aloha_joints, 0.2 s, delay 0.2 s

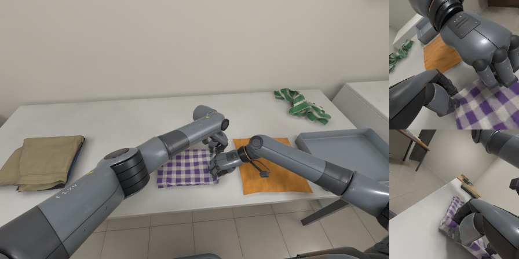R joints 16 58 -41 106 103 -50 -71, 440 -144 832, 2 26 -97, 3 97 26, 1, tips 17 42 121, 25 60 124, 6 59 125, -13 56 122. L joints 62 -5 -63 42 68 -62 -41, 558 -149 832, 1 27 -96, 3 96 27, 1, tips 17 -40 123, 24 -57 125, 6 -58 124, -13 -52 121. Torso joints 735. Base. Head -7 49. Camera 128 -10 1487, 66 -8 -75, -12 -99 0
[1.081, -0.090, -1.092, 0.734, 1.192, -1.080, -0.712, 0.01, 0.017, -0.040, 0.123, 0.024, -0.057, 0.125, 0.006, -0.058, 0.124, -0.013, -0.052, 0.121, 0.281, 1.005, -0.720, 1.843, 1.796, -0.878, -1.247, 0.01, 0.017, 0.042, 0.121, 0.025, 0.060, 0.124, 0.006, 0.059, 0.125, -0.013, 0.056, 0.122, 0.735, 0.000, 0.000, 0.000, -0.119, 0.849]

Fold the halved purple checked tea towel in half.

[1.126, -0.092, -1.174, 0.706, 1.287, -1.042, -0.707, 0.14, 0.017, -0.031, 0.124, 0.025, -0.063, 0.125, 0.006, -0.062, 0.125, -0.014, -0.062, 0.121, 0.277, 1.009, -0.714, 1.839, 1.804, -0.882, -1.256, 0.14, 0.016, 0.030, 0.124, 0.025, 0.063, 0.125, 0.006, 0.063, 0.125, -0.014, 0.064, 0.121, 0.736, 0.000, 0.000, 0.000, -0.119, 0.849]
